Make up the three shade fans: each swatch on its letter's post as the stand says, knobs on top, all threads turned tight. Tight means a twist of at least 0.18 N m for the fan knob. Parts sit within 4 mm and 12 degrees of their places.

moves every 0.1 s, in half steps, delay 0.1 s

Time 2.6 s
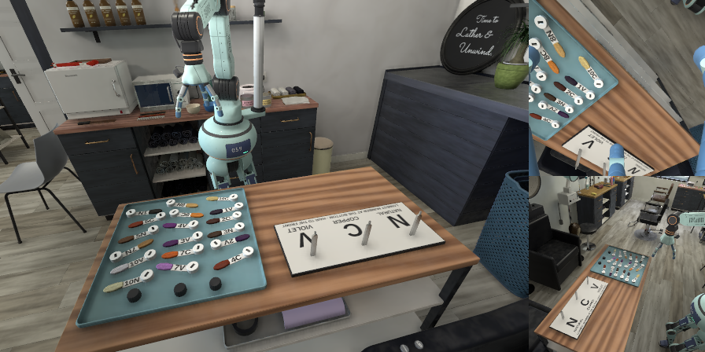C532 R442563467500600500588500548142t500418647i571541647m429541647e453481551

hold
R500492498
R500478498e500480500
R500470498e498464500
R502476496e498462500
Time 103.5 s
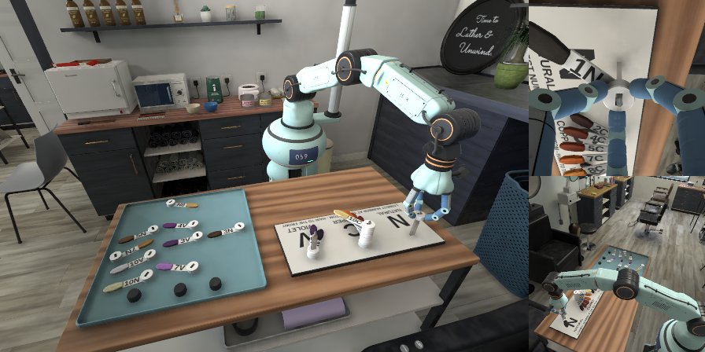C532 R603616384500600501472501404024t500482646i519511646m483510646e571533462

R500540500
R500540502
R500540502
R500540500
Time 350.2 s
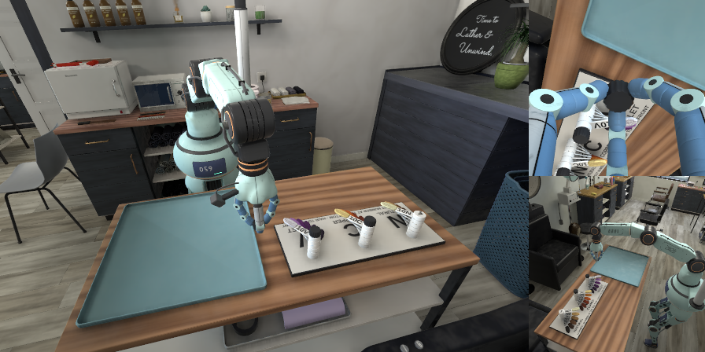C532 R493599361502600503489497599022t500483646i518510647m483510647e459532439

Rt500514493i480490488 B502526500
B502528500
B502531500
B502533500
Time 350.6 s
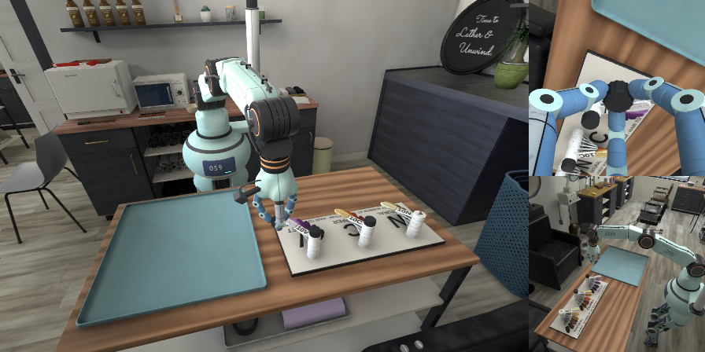C532 R504599362502600503489497599022t500482646i517511646m483509647e470532441

Ri481489489 B502535500
B502536500
B503537500
B503538500
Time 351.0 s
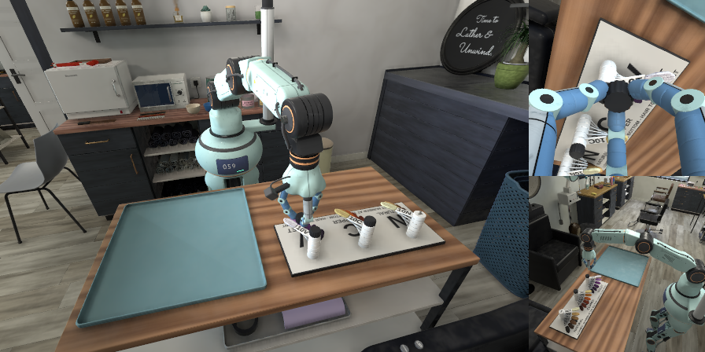C532 R520599365502600503489497599022t500482646i517510646m483509647e485532444

B503538500
B502539500
B502538500
B502536499
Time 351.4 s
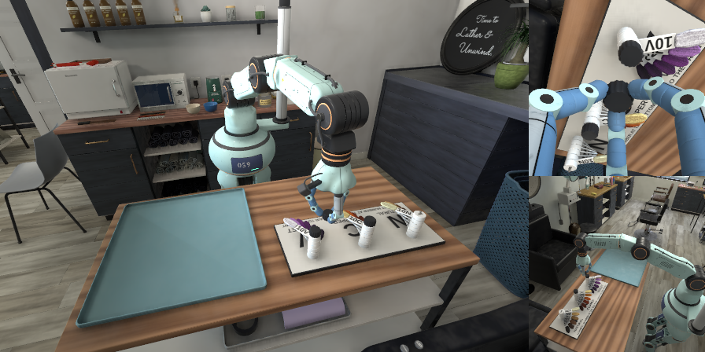C532 R536599367502600503489497599022t500482646i517510646m483509647e501532446

B502534499
B502532500
Ri482489490m520490488 B502531500
B502529500
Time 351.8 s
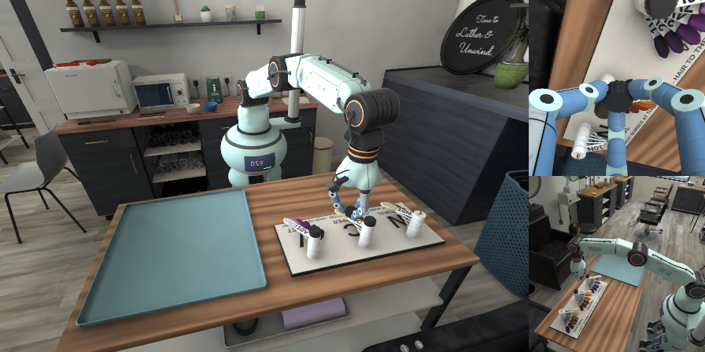C532 R551599370502600503489497599022t500482646i517510646m483509647e516532448

B502525500
B502522500
B501518500
B501515500
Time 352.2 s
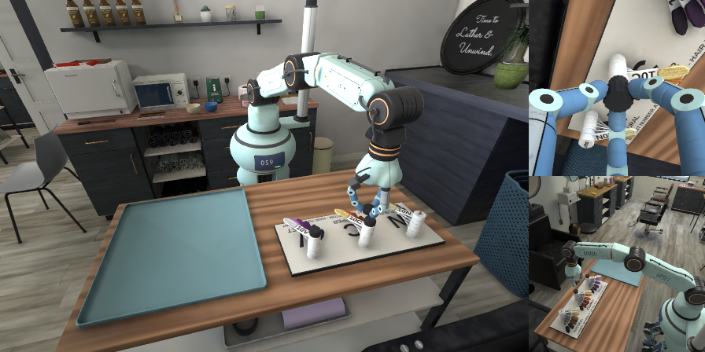C532 R562599371502600503489497599022t500482646i518510646m484510646e528532450

B501511500
B500507500
B500503500
B500501500
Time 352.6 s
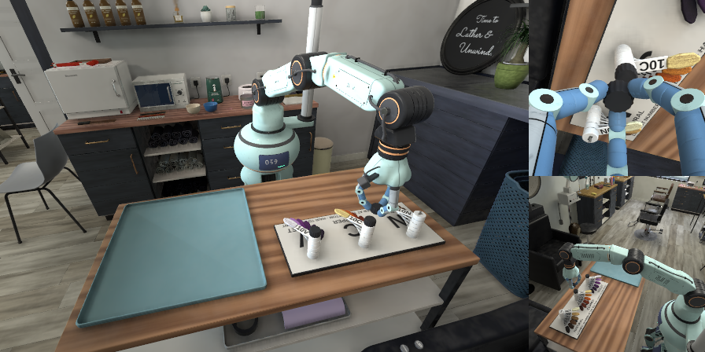C532 R566599372502600503489497599022t500482646i518510646m484510646e533532451

B500501500
B500502500
Rm518489489 B500504500
B501504500
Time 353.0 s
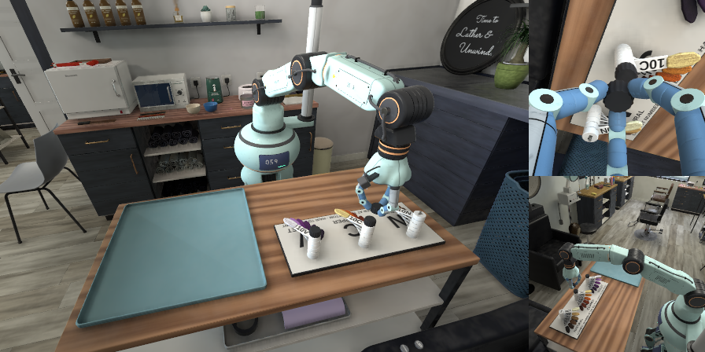C532 R566599372502600503489497599022t500482646i518510646m484510646e533532451

B501505500
B500506500
B500507500
B500507500
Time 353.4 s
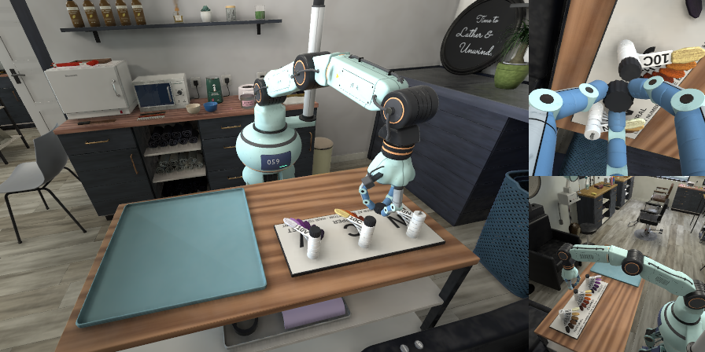C532 R568599372502600503489497599022t500482646i518510646m483510646e535532451

B501508500
B501508500
B501509500
B500510500
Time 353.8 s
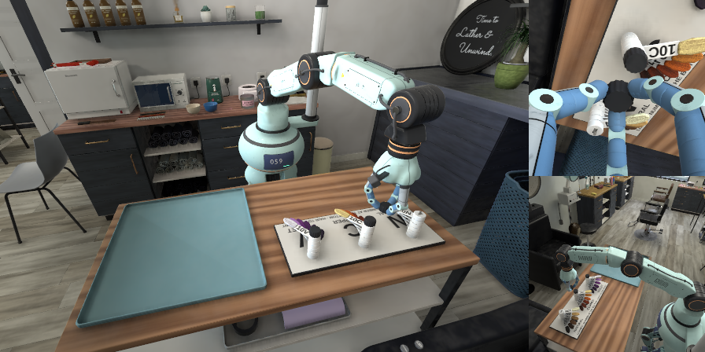C532 R572599373502600503489497599022t500482646i518510646m483510646e539532452

B500510500
B501510500
B501510500
B501511500
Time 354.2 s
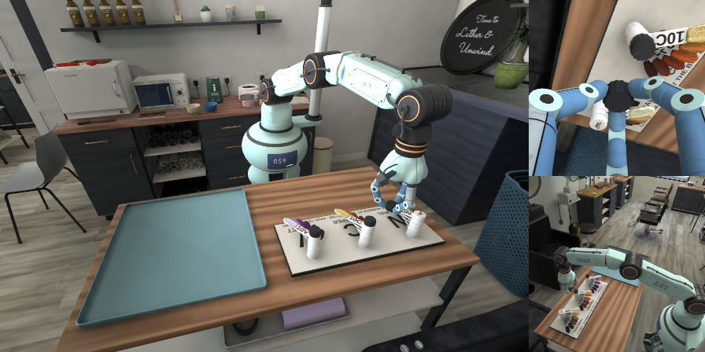C532 R576599374502600503489497599022t500482646i518510646m483510646e543532452

B501511500
B501511500
B500510500
B500510500
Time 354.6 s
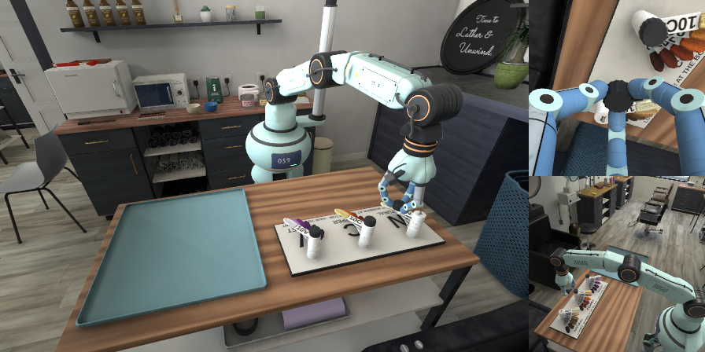C532 R581599374502600503489497599022t500482646i518510646m483510646e548532453

B501510500
B501510500
B501510500
B500510500
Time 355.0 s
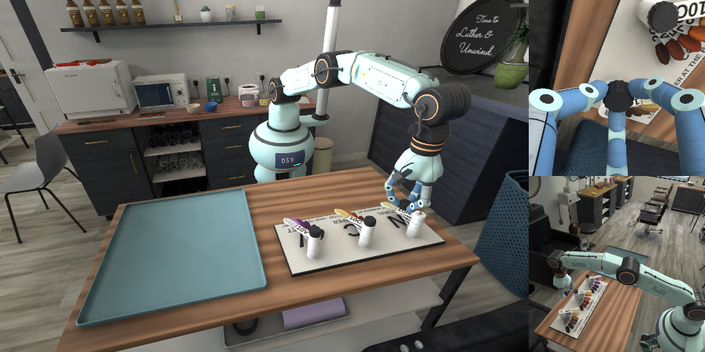C532 R585599375502600503489497599022t500482646i518510646m483510646e552532454

B500509500
B500508500
B501507500
B501506500
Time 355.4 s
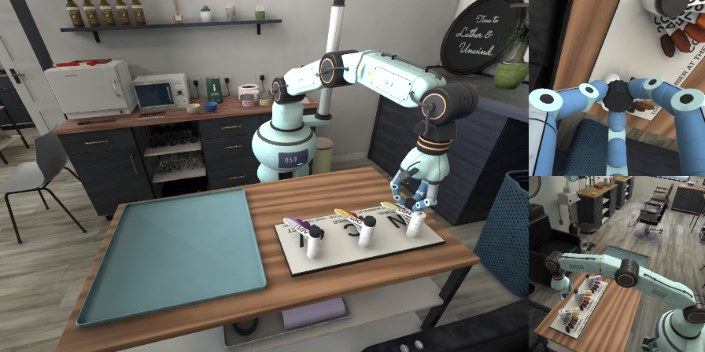C532 R589599376502600503489497599022t500482646i518510646m483510646e556532454

B501505500
B500505500
B500504500
B500503500
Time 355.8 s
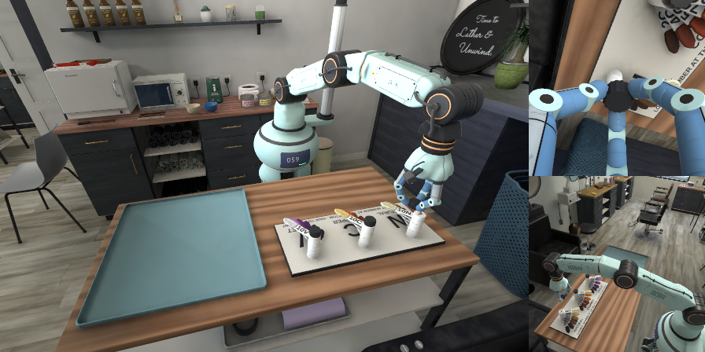C532 R591599376502600503489497599022t500482646i518510646m483510646e558532455

B500502500
hold
hold
hold
hold
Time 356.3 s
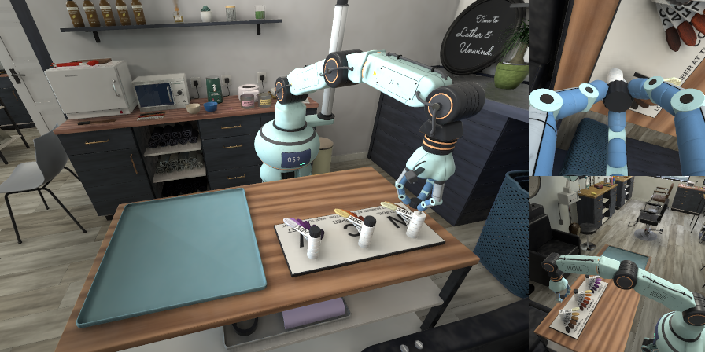C532 R592599376502600503489497599022t500482646i518510646m483510646e559532455

hold
hold
Ri481490490
hold
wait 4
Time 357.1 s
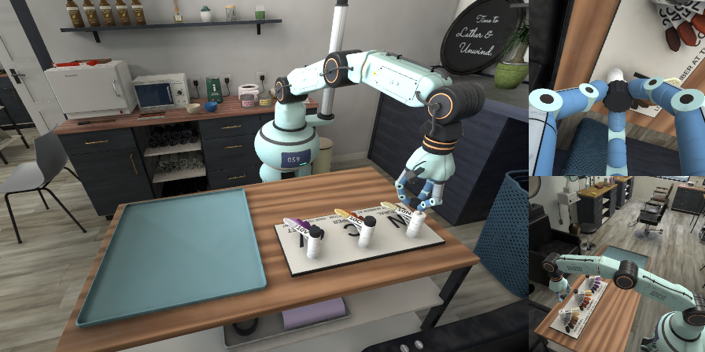C532 R592599376502600503489497599022t500482646i517510646m483510646e559532455

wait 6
R511500509500498500500
R524500519500496500500
R535500526500492500500
R541500529500492500500
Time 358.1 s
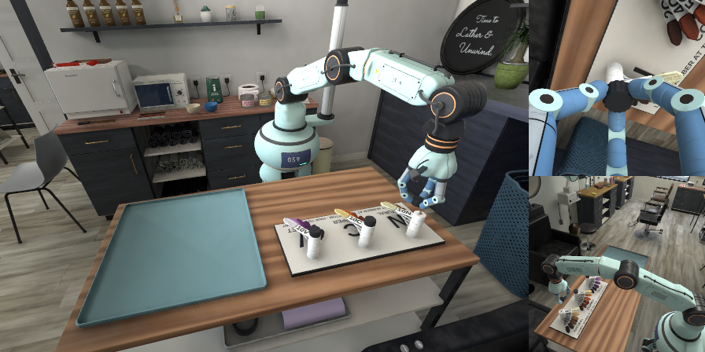C532 R595599378502600503487497599022t500482646i517510646m483510646e560531456

R535502526500494500500
R528500519500494500500
R515500510
hold
